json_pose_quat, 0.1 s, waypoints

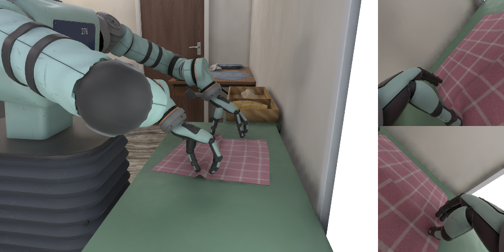R 430 -71 16, 15 -3 -99, 97 -20 15, 22, tips 13 22 105, 18 56 106, 3 57 105. L 475 151 29, 0 -1 -100, -99 13 0, 77, tips 13 6 105, 17 -83 106, 4 -86 105. Base. Camera 489 -668 297, -15 95 -29, 99 15 -1
{"right": {"position": [0.430, -0.071, 0.016], "rotation": [0.058, 0.774, 0.628, 0.049], "gripper": 0.022, "thumb": [0.013, 0.022, 0.105], "index": [0.018, 0.056, 0.106], "middle": [0.003, 0.057, 0.105]}, "left": {"position": [0.475, 0.151, 0.029], "rotation": [0.002, 0.660, -0.751, 0.003], "gripper": 0.077, "thumb": [0.013, 0.006, 0.105], "index": [0.017, -0.083, 0.106], "middle": [0.004, -0.086, 0.105]}, "base": [0.000, 0.000, 0.000]}

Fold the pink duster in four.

{"right": {"position": [0.430, -0.072, 0.014], "rotation": [0.075, 0.771, 0.629, 0.063], "gripper": 0.027, "thumb": [0.012, 0.018, 0.105], "index": [0.018, 0.057, 0.106]}, "left": {"position": [0.476, 0.150, 0.034], "rotation": [0.001, 0.660, -0.751, -0.002], "gripper": 0.074, "thumb": [0.013, 0.001, 0.106], "index": [0.017, -0.084, 0.106], "middle": [0.004, -0.084, 0.105]}}
